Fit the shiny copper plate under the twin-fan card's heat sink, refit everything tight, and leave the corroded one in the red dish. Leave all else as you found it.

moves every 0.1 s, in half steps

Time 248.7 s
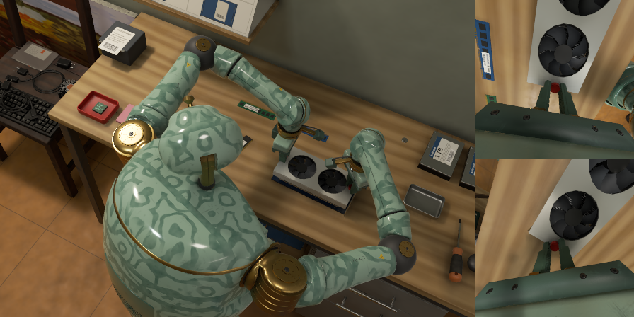C556 R590839451500600500479500598017e600793380 L544838479500600501445500416017e482763510

R498500500500618500500 L500498498498618500500
R498500500500620500500 L500498498498620500500
R498500500502620500500 L500498496498620498500
R498500500502620500500 L500498496498620498500
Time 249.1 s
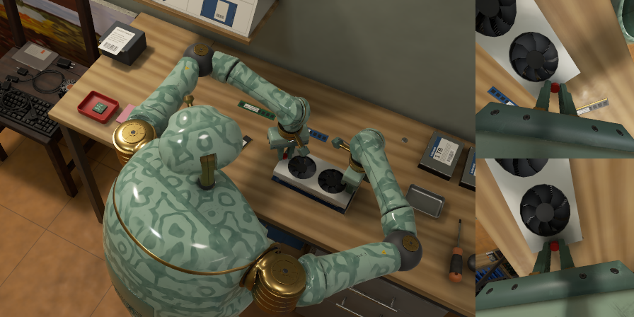C556 R591839451501600500564500577017e601787380 L544838480500600501400500490017e481771511

R498500500502618502500 L500498496498618500500
R498500500502618502500 L500498496498620500500
R498500500500618502500e502482502 L500498496498618500500
R498500500500618502500 L500496496498618498500
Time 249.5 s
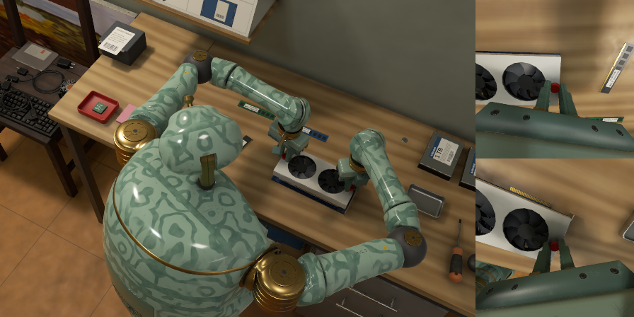C556 R590839451500600500600500498017e602781380 L544838480500600501431499572017e480778512

R498500500500618500500 L500496498498618498500
R498500500500618500500 L500496498498618498500
R498500500500618500500 L500496498498618500500
R498500500502618500500 L500496498498620500500
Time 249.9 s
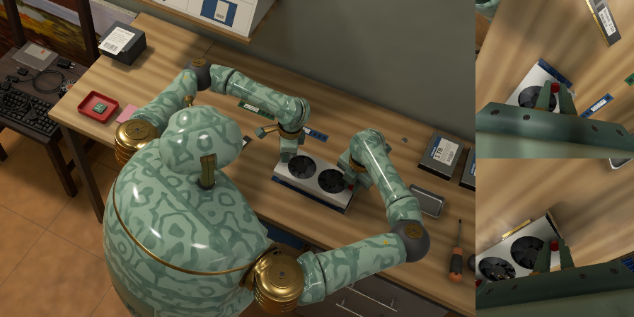C556 R590839451500600500561500421017e602776380 L544838479499600500513500599017e480785511

R498500500502618500500 L500496498498620498500
R498500500502610502500 L500496498498610498500
R498500500500568502500 L500496498500568498500
R498500500500526500500 L500496498500524500500
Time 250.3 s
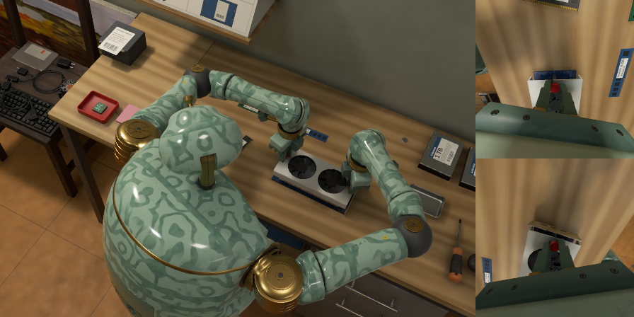C556 R591839451500600500502500400017e602771381 L544838479500600500570500571017e479791510

hold
hold
R500498500500500500500
hold
hold
hold
R500498500500500500500
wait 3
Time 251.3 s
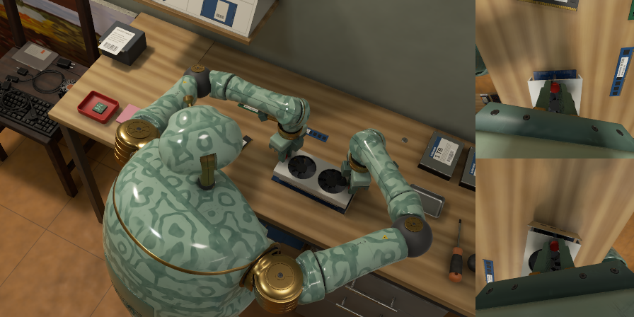C556 R591839451500600500500500400017e602770381 L544838479500600500570500571017e479791510

R498498500500490500512 L500496498500492500512
R498500500500448500500 L500496498500450500500
R498500500500404500500 L500498500500406500500
R500500498500384500500 L498500500500386500500
